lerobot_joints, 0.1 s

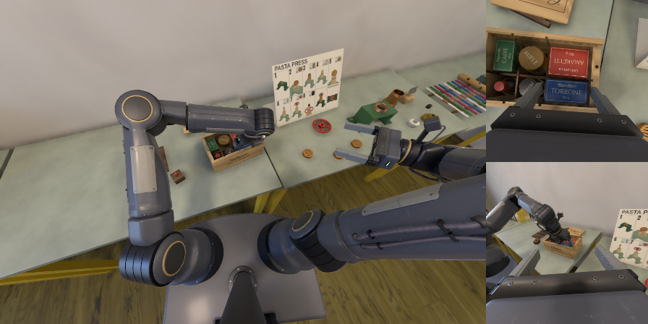R joints 48 -2 -15 115 54 98 49, 311 -332 274, 57 80 -21, 80 -59 -6, 110. L joints -10 63 54 94 94 -85 111, 468 -63 92, 41 15 -90, 36 -93 0, 97. Torso joints 492. Base. Camera 39 -8 649, 50 -4 -86, -9 -100 0
{"right_j1.pos": 48.1, "right_j2.pos": -2.1, "right_j3.pos": -15.1, "right_j4.pos": 114.7, "right_j5.pos": 54.5, "right_j6.pos": 97.7, "right_j7.pos": 49.4, "right_grip.pos": 100, "left_j1.pos": -9.7, "left_j2.pos": 62.6, "left_j3.pos": 54.2, "left_j4.pos": 94.2, "left_j5.pos": 94.1, "left_j6.pos": -84.9, "left_j7.pos": 111.2, "left_grip.pos": 88, "t1.pos": 491.8, "forward.pos": 0.0, "left.pos": 0.0, "turn_left.pos": 0.0}

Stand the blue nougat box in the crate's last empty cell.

{"right_j1.pos": 48.1, "right_j2.pos": -2.1, "right_j3.pos": -15.1, "right_j4.pos": 114.7, "right_j5.pos": 54.5, "right_j6.pos": 97.7, "right_j7.pos": 49.4, "right_grip.pos": 100, "left_j1.pos": -10.0, "left_j2.pos": 62.2, "left_j3.pos": 54.4, "left_j4.pos": 93.8, "left_j5.pos": 94.6, "left_j6.pos": -85.3, "left_j7.pos": 110.8, "left_grip.pos": 88, "t1.pos": 491.9, "forward.pos": 0.0, "left.pos": 0.0, "turn_left.pos": 0.0}
